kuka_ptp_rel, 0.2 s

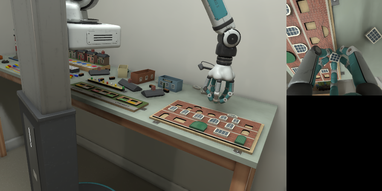R joints 38 52 95 1 34 8, 502 -338 917, 0 1 -100, 69 -72 -1, 30, tips 0 -23 147, 22 -7 146, 14 19 147, -13 18 147, -22 -8 146. Torso joints 829. Base. Camera -316 -819 1244, 61 71 -35, 77 -63 6

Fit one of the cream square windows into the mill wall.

PTP_REL {A1 3.95, A2 3.41, A3 -6.23, A4 -0.01, A5 2.72, A6 4.31}
GRIP(14.9)
